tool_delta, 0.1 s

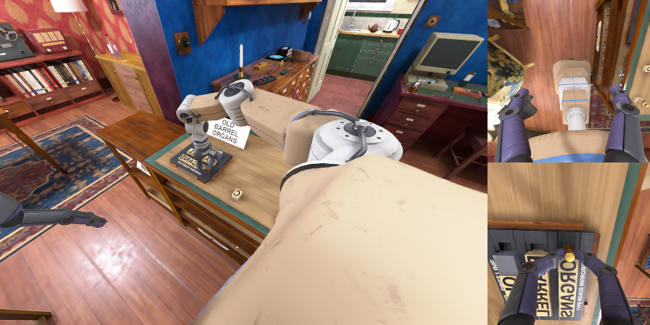R -169 564 516, 0 100 1, -55 0 -84, 9, tips 0 -12 146, 0 13 147. L -294 274 64, 0 100 0, 53 0 85, 126, tips 0 75 146, 0 -74 147. Base. Head -58 45. Camera 613, 0 71 70, 100 0 0

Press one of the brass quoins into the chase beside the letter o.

R501500510500500500491t500530481i500456469 L499499500
